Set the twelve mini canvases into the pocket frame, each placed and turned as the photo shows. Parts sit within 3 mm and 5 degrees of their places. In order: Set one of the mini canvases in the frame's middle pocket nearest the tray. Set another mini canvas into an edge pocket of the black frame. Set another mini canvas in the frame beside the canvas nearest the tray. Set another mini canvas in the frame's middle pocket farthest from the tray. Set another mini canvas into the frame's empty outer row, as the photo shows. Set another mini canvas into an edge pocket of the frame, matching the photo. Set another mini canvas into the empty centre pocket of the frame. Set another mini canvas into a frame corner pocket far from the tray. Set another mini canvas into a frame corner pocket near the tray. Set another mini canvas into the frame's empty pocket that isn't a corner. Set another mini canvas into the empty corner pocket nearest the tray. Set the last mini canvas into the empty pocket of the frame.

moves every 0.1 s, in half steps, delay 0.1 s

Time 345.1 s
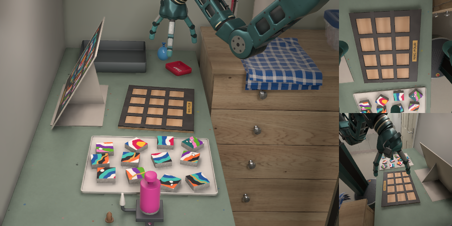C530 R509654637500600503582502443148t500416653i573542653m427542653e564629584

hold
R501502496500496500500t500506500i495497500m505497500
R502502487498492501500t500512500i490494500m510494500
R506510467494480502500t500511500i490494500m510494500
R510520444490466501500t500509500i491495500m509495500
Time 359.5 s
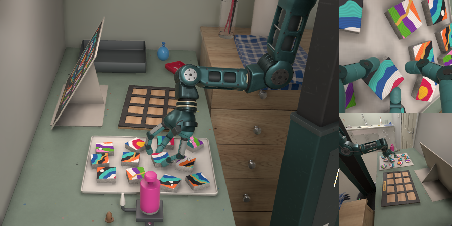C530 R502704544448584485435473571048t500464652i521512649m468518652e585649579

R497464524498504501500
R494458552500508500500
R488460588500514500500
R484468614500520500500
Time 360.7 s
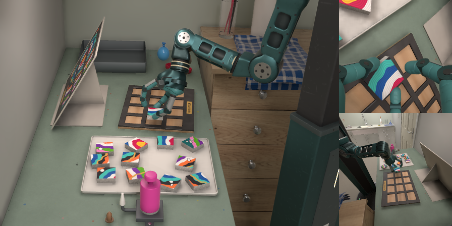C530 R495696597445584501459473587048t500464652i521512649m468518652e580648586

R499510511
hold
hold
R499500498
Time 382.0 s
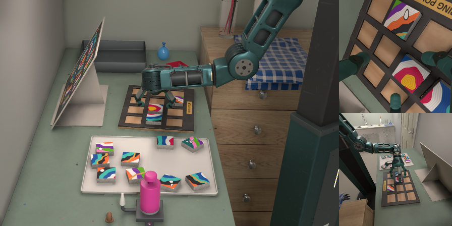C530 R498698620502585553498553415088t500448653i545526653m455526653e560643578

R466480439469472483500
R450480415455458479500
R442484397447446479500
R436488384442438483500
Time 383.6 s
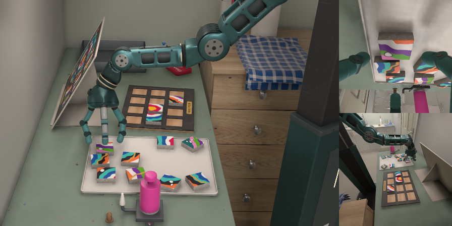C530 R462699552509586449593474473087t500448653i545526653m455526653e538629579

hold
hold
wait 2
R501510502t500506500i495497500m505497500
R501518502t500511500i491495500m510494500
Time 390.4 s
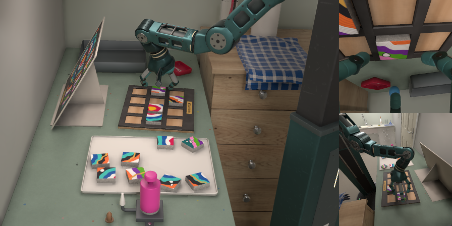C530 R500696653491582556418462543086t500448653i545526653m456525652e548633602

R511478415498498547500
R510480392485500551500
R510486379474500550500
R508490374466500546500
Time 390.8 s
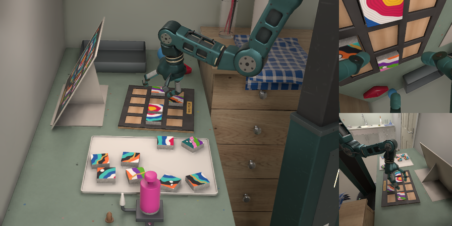C530 R501692633464578552435440546086t500448653i545526653m456525652e569646590

R507494372460502538500
R507496372455502529500
R505502370451504518500
R503506371451506503500
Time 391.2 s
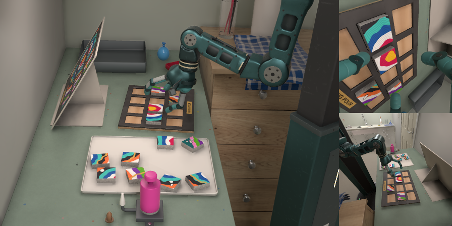C530 R503691606446578530451441564086t500448653i545526653m456525652e586649582

R502512374453508496500
R502516375458508492500
R504522387463508497500
R504524408472506505500
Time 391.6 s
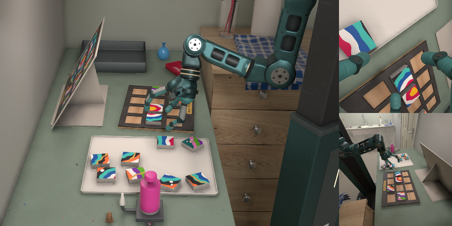C530 R504694580449586508454465581086t500448653i545526653m456525652e590650581

R505526436482504508500
R501524464489502506500
R500516485
R497508497
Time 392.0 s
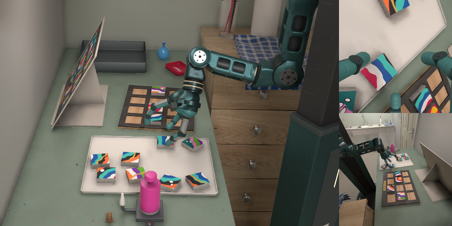C530 R505699568446584500458472586086t500448653i545526653m456525652e594650580

R497502499
hold
Rt500501500m501500500
R500506500t500506500i495497500m505497500
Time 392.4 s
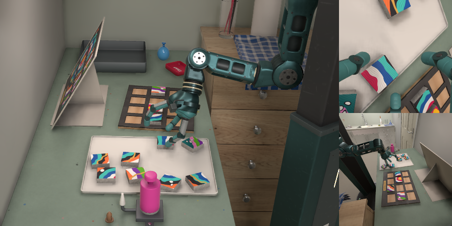C530 R505699568446584500457473586086t500448653i545526653m456525652e594650580

R498514501t500512500i490494500m510494500
R498522501t500512500i490494500m510494500
R498522501499500503500t500512500i489494500m510494500
R500518500t500512500i489494500m510494500
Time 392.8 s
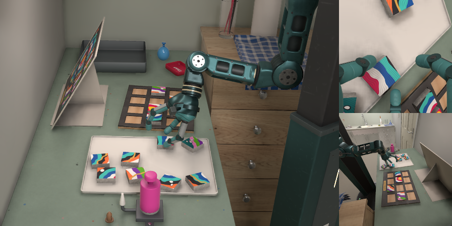C530 R504702568446584500457473586065t500460653i536521653m465520652e594650580

R500512500t500502500i498499500m502499500
Rt500503498i496498498m505497498
Rt500506497i493496497m510494497
Rt500509497i491495496m512493496
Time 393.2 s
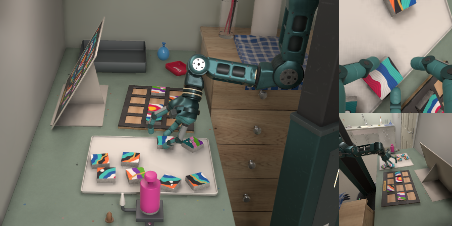C530 R504704568445583499458473586055t500464652i529517652m468519652e594650580

Ri493496498m511494497
R500494500i497498499
R500484500
R492470513
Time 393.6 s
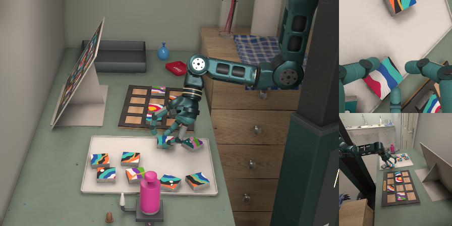C530 R504703568445584499458473586048t500464652i522512649m468518652e594650580

R482460535500502500500
R464458566
R453466595502502499500
R442476613502502499500
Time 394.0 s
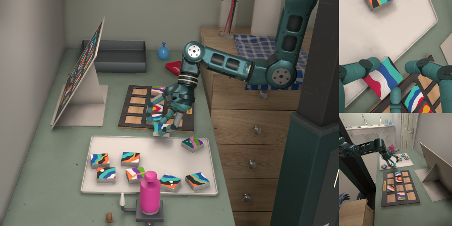C530 R499696577445583500459473587048t500464652i522512649m468518652e590650581

R438484621499504498500
R436494623
R438502621502504499500
R446508607
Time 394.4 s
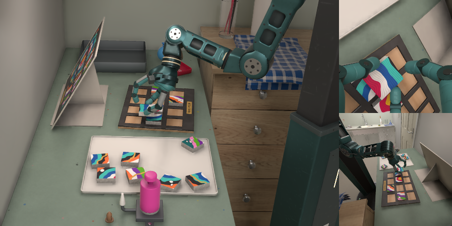C530 R487693602445584500460474588048t500464652i522512649m468518652e573647589

R456514587502504499500
R471518560
R483520533
R494516513
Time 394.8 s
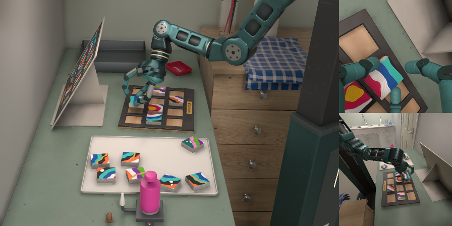C530 R478697618446584502461473588048t500464652i522512649m468518652e561641599

hold
hold
hold
R500508500
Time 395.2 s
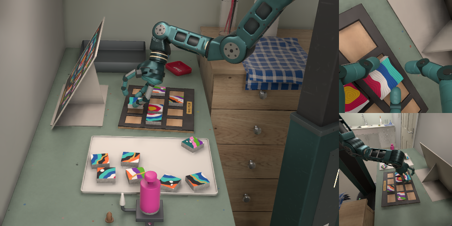C530 R478698619446584502461473588048t500464652i522512649m468518652e559640600

R500516500
R498520501
R498518501
R499516498500498500500
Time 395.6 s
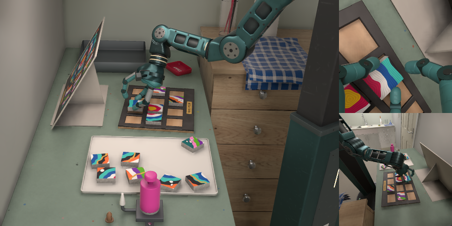C530 R478701619446584502462473588048t500464652i522512649m468518652e559640600

R500512500
R500506500
hold
hold
Rt500504499m505497499
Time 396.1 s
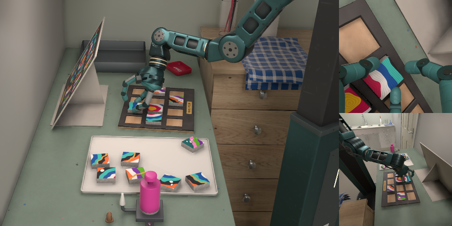C530 R478703619446584502461473588049t500464652i522512649m468518652e558640601

R500500500t500499500m501500500
R500498500i501501500m499500500
R500496500t500498500i502501500m499501500
R500492500t500498500i503502500m498501500
R500486500t500497500i503502500m498501500
R500480500t500492500i513507502m493504500
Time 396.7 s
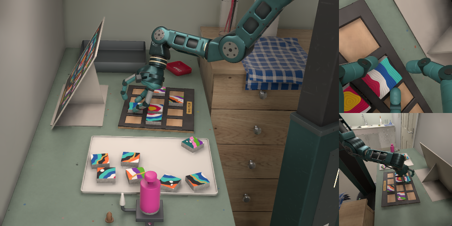C530 R478702619446584502461473588053t500461652i524514649m466519652e558640600

R501478497t500487500i518511503m488507500
R502478493500498500500t500490500i517510502m491505500
R505480484500496500500i511506501
R512482458501488497500
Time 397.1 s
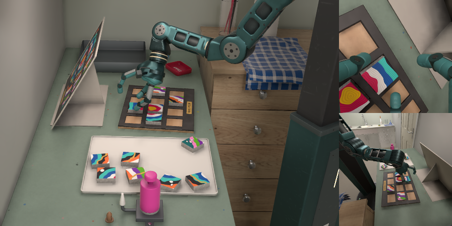C530 R478698618446584501460473587082t500450652i541523652m456525652e559640600

R520482431505478494500
R529482400506470498500i502501500
R537486379507464502500
R542490367507460508500
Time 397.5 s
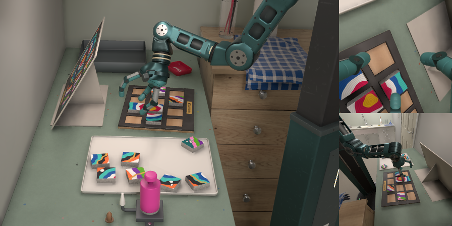C530 R483694602447585495446471579085t500449652i544525652m456525652e563643594

R541492365504458511500
R542496363501456510500
R540498363500456506500
R540500363499456503500
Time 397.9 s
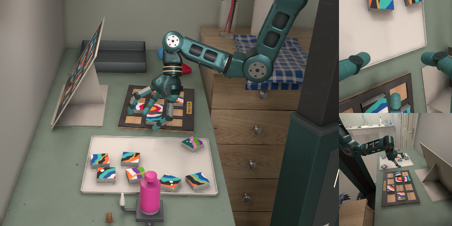C530 R491692574445582482427464559086t500449652i545526652m456525652e574647584

R540504363498454501500
R540506363497454499500
R540510363497454499500
R537512366497456497500
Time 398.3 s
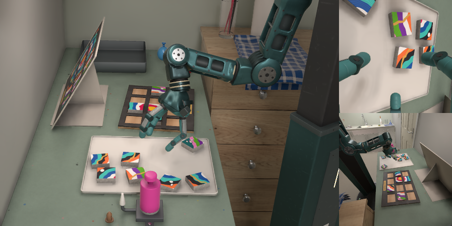C530 R500693545453581465413464533086t500449652i545526652m456525652e577648579

R535514371498456494500
R530516390501462491500
R525518412505470488500
R513518443506480487500
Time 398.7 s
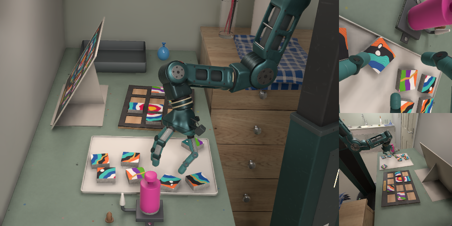C530 R508697520468583455406468507086t500449652i545526652m456525652e572647572

R505514471505488490500
R503508491
R502504499501500497500
hold
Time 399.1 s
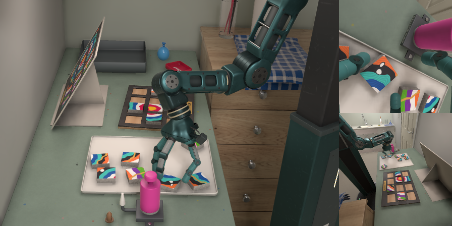C530 R510699514477586455404473499086t500449652i545526652m456525652e566644568

hold
R497508499501500497500t500503500i497498500m503499500
R497518499503498497500t500509500i493496500m507496500
R498524501503498497500t500512500i489494500m510494500
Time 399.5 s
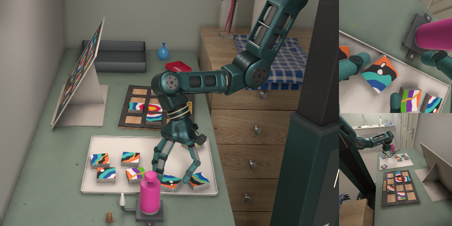C530 R509700514478587456403475499083t500450652i543525652m457525652e565644567

R500522500503500497500t500512500i490494500m510494500
R500516500t500511500i490494500m510494500
R500510500t500510500i490494500m510494500
Rt500501500i498499500m502499500
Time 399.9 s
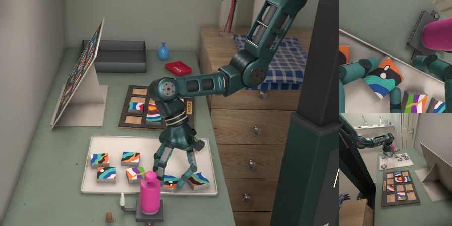C530 R509704514479588458403476498057t500464652i532518652m467519653e564643566

Rt500503499i497498499m506496498
R500502500t500507497i495497497m511494496
R500500500i493496497
R500488500t500511497i493496498m513493496
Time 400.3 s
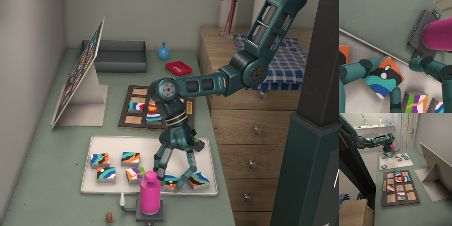C530 R509705514479588458403476498052t500464652i526515650m468518652e564643566

R499476504500502500500
R496466527496516499500
R492466553491532499500t500510498
R484470589487552498500
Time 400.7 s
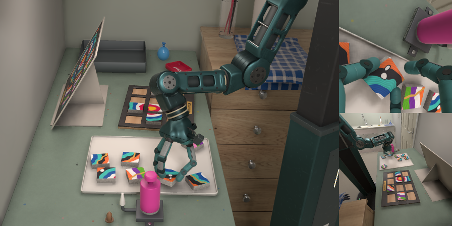C530 R509700517477588458403477505047t500465652i521512649m468518652e565644568

R478474614485568499500
R476480627487578500500
R474484630488582502500
R474488630490582501500
